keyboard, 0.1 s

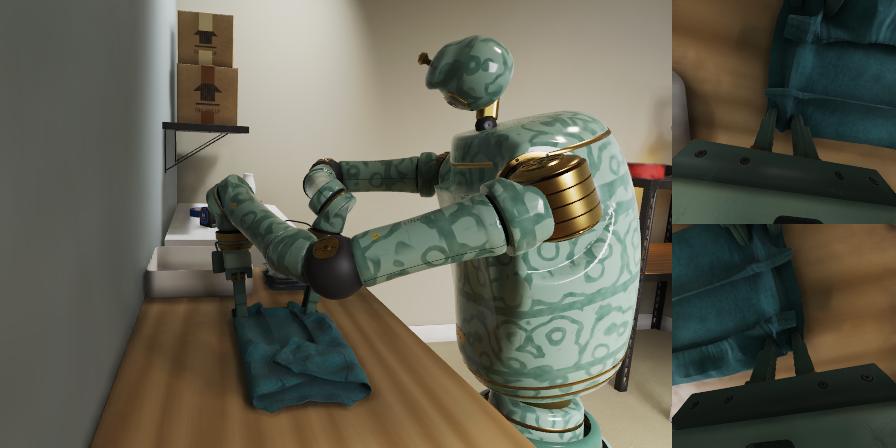R -38 320 937, -18 98 -5, -24 0 97, 22. L -165 320 907, 9 100 2, 23 -1 -97, 22. Base. Camera 337, 1 16 99, 100 -5 0

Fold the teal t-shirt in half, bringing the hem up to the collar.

R> d1 s1 x5 L> s1 x5
